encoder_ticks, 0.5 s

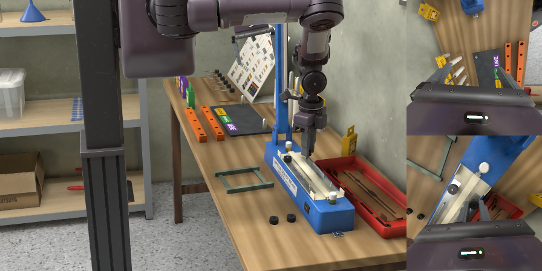R joints 94 12 -126 89 -55 4 -143, 462 -49 94, 0 0 -100, 76 65 1, 21. L joints 133 79 -131 127 -74 4 -150, 412 304 280, 19 -11 -98, -94 27 -22, 110. Torso joints 790. Base. Camera -105 -1372 726, 18 91 -38, 98 -20 -1
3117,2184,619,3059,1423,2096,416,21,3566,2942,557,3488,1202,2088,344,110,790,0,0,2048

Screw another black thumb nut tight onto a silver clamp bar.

3116,2189,617,3065,1425,2091,416,0,3566,2943,557,3488,1202,2088,344,110,790,0,0,2048
